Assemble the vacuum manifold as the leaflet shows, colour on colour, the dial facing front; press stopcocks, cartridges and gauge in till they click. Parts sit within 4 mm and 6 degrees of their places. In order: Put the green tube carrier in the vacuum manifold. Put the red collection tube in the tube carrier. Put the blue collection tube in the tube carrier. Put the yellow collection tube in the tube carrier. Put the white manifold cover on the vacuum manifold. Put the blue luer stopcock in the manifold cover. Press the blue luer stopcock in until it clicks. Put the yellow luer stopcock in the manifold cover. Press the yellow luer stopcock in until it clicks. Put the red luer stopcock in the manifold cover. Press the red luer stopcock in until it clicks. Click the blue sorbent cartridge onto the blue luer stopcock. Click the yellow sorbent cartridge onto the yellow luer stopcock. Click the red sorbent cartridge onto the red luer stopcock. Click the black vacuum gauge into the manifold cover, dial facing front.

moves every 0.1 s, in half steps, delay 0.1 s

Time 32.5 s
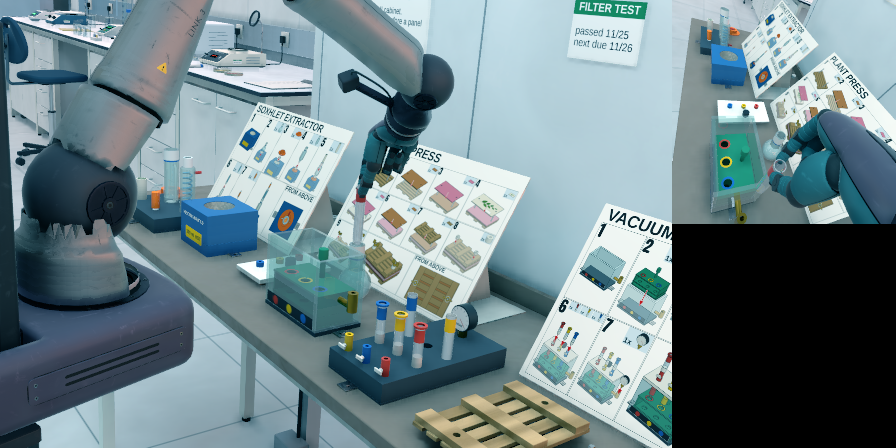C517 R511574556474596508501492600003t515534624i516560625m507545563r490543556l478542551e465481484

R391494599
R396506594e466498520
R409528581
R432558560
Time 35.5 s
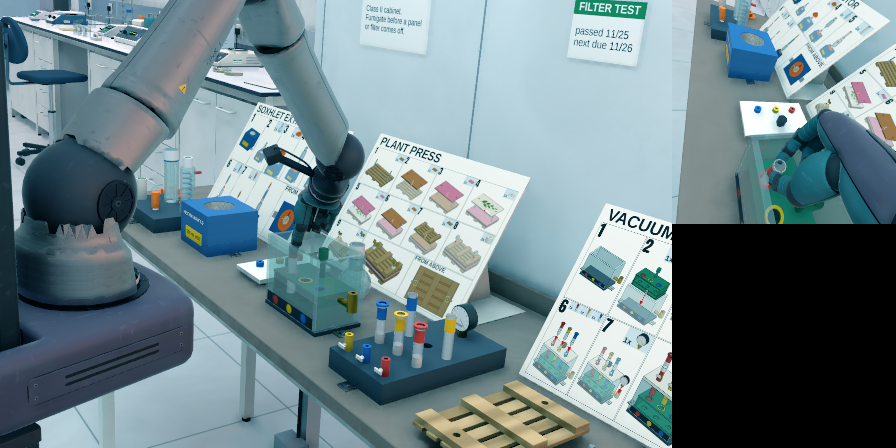C517 R489609576475597506501494600003t516534624i516560625m507545563r490543556l478542551e470494501

hold
R500502498
hold
hold
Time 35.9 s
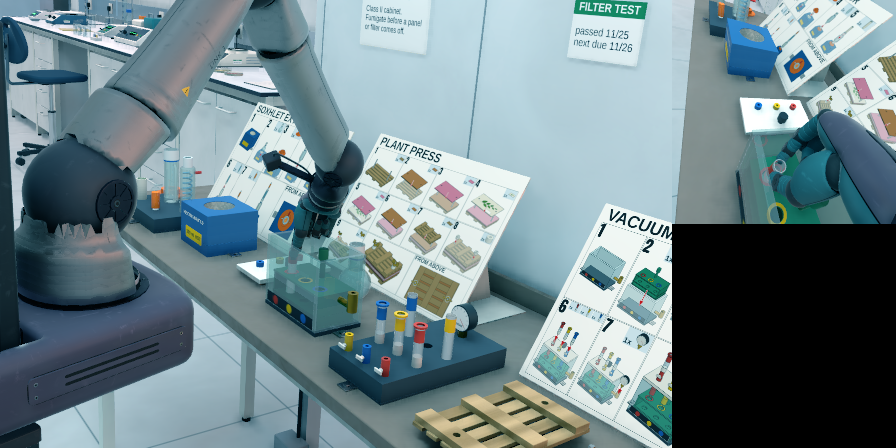C517 R489611576475597506502494600003t516534624i516560625m507545563r490543556l478542551e471495501

R500496498t501505499i501495499
Rt500501500i500499500
Rt500498500i500502500
R500496498t500497500i500503500
hold
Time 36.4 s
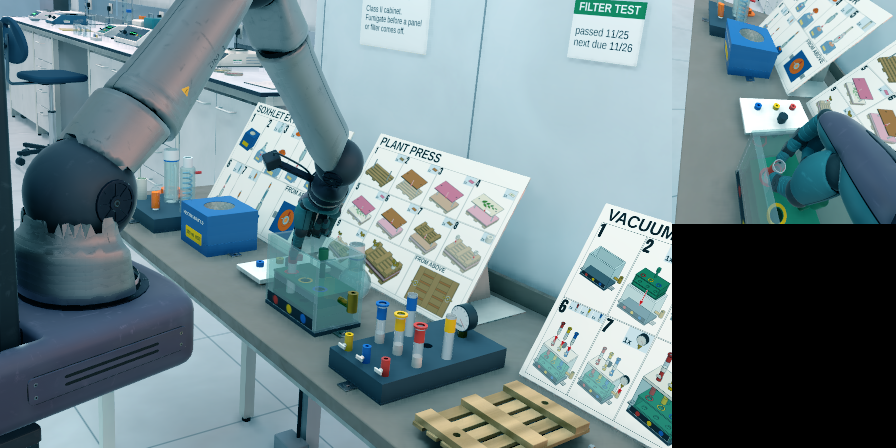C517 R489610576475597506502494600006t516532624i516562625m507545563r490543556l478542551e471494501

hold
Rt500498500i499501500m500499505r500500503l500498504
Rm500498507r500499504l500499503
R500490496t499496500i499503500m499499508r500498507l501498506
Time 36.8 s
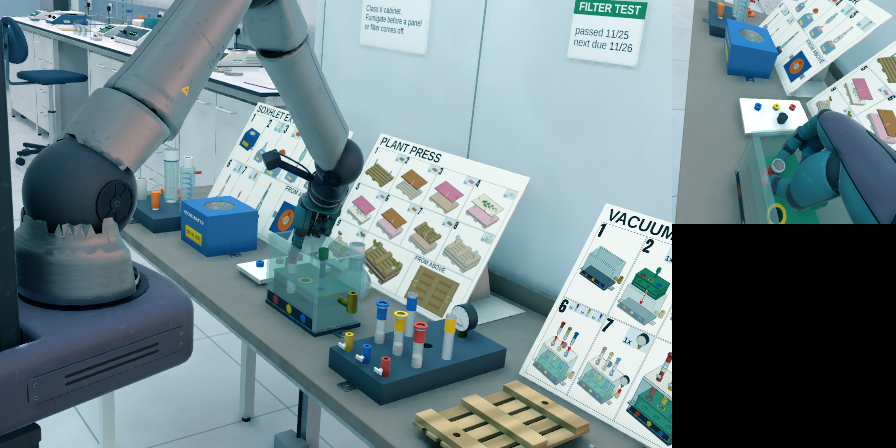C517 R489610576475597506502494600009t516530624i516564626m507545563r490543556l478542551e471494501

R500474496m499500504r500499504l500500503
R502448496m499501503r500501504l500500503
R505420493t500499500i500501500m500500502r500500502l500500502
R524416477498498496500m500500503r500500502
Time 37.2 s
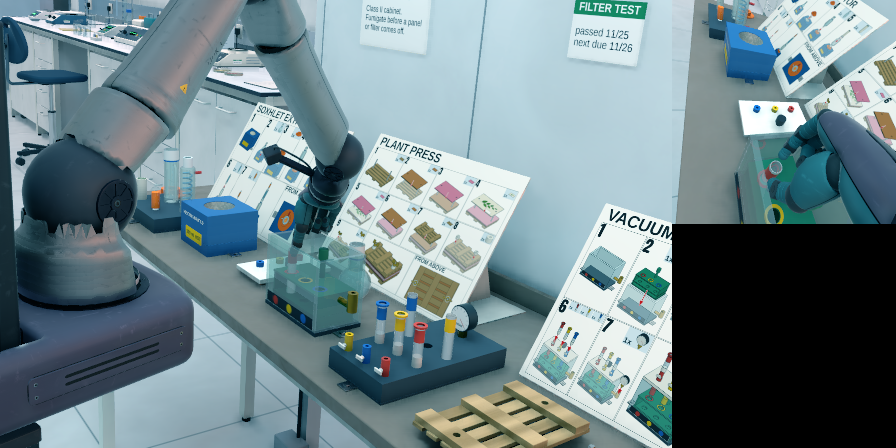C517 R489607576475597506502494600014t515527624i515567626m506544571r490541563l478540556e469492500

R551436452493498493500
R579466431489500489500m500500502r500499501l500500501
R593490419488500487500r500499501
R599500414488500485500r500499501
